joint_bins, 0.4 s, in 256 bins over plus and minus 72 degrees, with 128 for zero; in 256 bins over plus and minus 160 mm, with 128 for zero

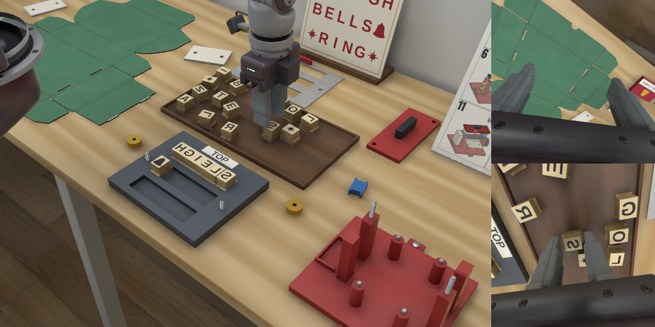R joints 25 68 6 88 -1 18 89, 447 -371 851, -1 0 -100, 92 -39 -1, 30. L joints 1 25 24 95 0 36 -1, 459 198 1052, 0 0 -100, 0 100 0, 94. Torso joints 830. Base. Camera -277 -563 1396, 71 23 -66, 30 -95 -1

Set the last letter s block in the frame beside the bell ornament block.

128 134 129 123 129 126 126 81 128 128 128 128 128 128 128 255 128 128 128 128
